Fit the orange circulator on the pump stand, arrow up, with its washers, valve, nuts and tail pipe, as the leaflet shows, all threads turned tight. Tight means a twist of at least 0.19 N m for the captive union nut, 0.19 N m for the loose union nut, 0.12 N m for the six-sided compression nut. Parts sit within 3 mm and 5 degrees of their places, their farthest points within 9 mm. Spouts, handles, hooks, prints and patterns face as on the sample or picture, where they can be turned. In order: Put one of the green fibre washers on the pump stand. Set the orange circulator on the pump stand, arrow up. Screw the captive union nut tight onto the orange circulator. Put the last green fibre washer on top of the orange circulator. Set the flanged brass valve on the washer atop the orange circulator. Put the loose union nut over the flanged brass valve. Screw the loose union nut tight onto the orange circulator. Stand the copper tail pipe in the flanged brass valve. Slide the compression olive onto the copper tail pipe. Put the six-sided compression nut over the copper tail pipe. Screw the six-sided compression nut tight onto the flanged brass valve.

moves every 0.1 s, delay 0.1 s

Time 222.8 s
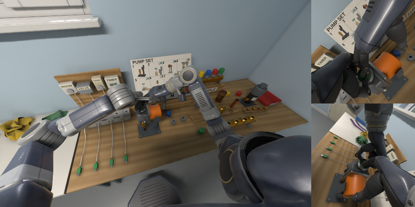C548 R500606337487599501401487505090t515495624i523599626m506600625r490540566l479539560e575610302 L481609338504600504495504400023t516480606i517427608m506456568r490459560l479460554e407585285 E486549

R499500499
hold
hold
hold
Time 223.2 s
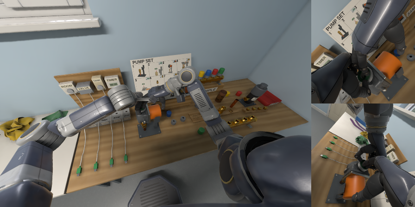C548 R499606337487599501401487505090t515495624i523599626m506600625r490540566l479539560e575610302 L481610339504600504495505400023t516480606i517427608m506456568r490459560l479460554e407585285 E486549

hold
R500498498
hold
hold
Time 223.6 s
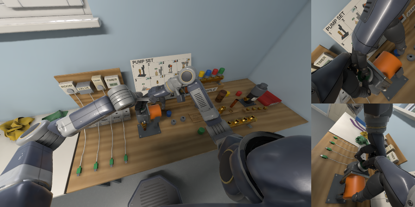C548 R499606337487599501401487505090t515495624i523599626m506600625r490540566l479539560e575610302 L481610339504600504495504400023t516480606i517427608m506456568r490459560l479460554e407585285 E486549

hold
R499502499 L500500498
R499504499 L501501498
R500503499
R500502499 L500500499
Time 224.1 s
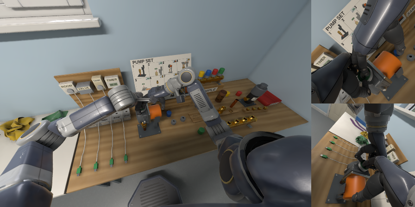C548 R499607337487599501401487505090t515495624i523599626m506600625r490540566l479539560e575611302 L481610339504600504495504400023t516479606i517427608m506456568r490459560l479460554e407585285 E486549

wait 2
Lt499499500i500502499
Lt500499500i500501500
Lt500501500i500499500
Lt500502500i500498500
Rm500498501 Lt498504501i500496500
Lt498504501i499496500
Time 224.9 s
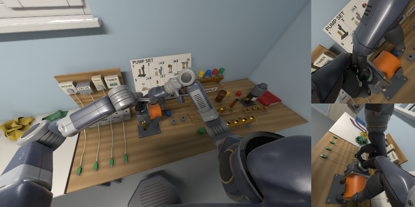C548 R499607337486599501401486505090t515495624i523599626m506600625r490540566l479539560e575611302 L481610339504600504495504400025t516481606i517425608m506456568r490459560l479460554e407585285 E486549

Lt500503501m500500502r500500502l500500501
Lt501501500m500500504r500501503l500501502
Lm500500505r500501504l500501504
Rm500498500 Lm500500504r500501503
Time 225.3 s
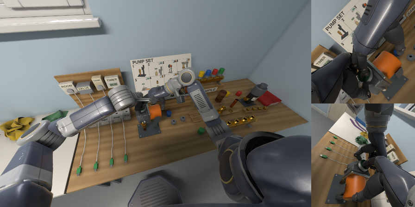C548 R499607337486599501401486505090t515494624i523599626m506600625r490540566l479539560e575611302 L481611339504600504495504400030t515484607i516422608m506456570r490459562l479460555e407585285 E486549

Li500500499
Lr500500502l500500501
Lm500500501
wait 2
L500497499
L500493499
